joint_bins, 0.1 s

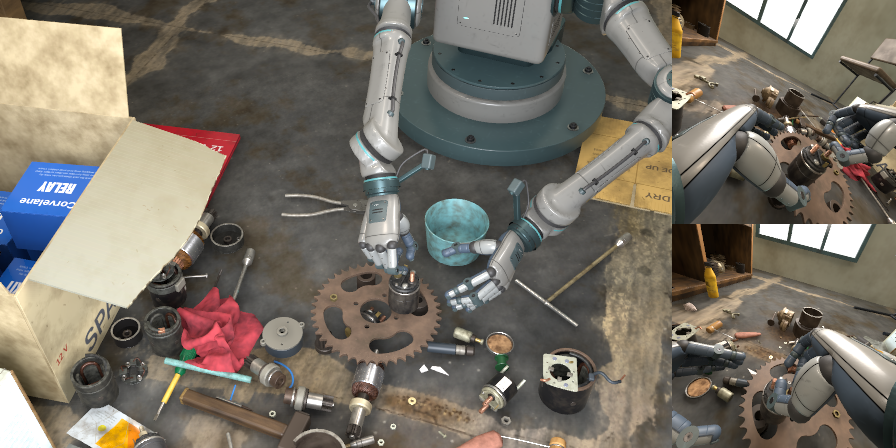R joints 105 -16 2 36 41 -30 4, 763 72 157, 2 45 -89, 99 9 7, 7, tips 18 29 104, 18 66 105, 7 36 86, -8 31 78, -18 32 70. L joints 72 50 89 79 13 4 -38, 725 139 134, 35 -85 -39, -92 -38 0, 90, tips 15 5 122, 21 -99 120, 4 -100 122, -13 -101 119, -28 -98 100. Torso joints 12. Camera 1613 375 1154, -63 -33 -70, -44 90 -3

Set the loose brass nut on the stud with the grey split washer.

123 135 129 119 127 121 127 18 128 128 128 128 128 128 128 128 128 128 128 128 128 128 128 128 128 128 128 128 128 128 246 128 128 128 128 128 128 128 128 128 128 128 128 128 128 128 128
